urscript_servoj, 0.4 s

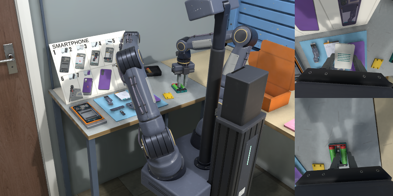R joints -24 -2 -21 113 -22 72 35, 342 -266 23, 0 0 -100, -42 -91 0, 24. L joints -32 35 8 72 -20 87 18, 456 -11 83, 0 0 -100, -41 -91 0, 57. Torso joints 278. Base. Camera -665 972 808, 63 -61 -48, -69 -72 1
servoj([-0.4232, -0.0337, -0.3637, 1.9649, -0.3795, 1.2499, 0.6178]) # right
rq_move(200) # right
servoj([-0.5536, 0.6136, 0.1455, 1.2518, -0.3548, 1.5138, 0.3168]) # left
rq_move(122) # left
set_torso([0.278])
set_base([0.000, 0.000, 0.0000])

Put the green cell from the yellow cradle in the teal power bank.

servoj([-0.4260, -0.0363, -0.3590, 1.9554, -0.3812, 1.2652, 0.6211]) # right
rq_move(181) # right
servoj([-0.5627, 0.6173, 0.1470, 1.2499, -0.3538, 1.5150, 0.3269]) # left
rq_move(145) # left
set_base([0.000, 0.000, -0.0001])
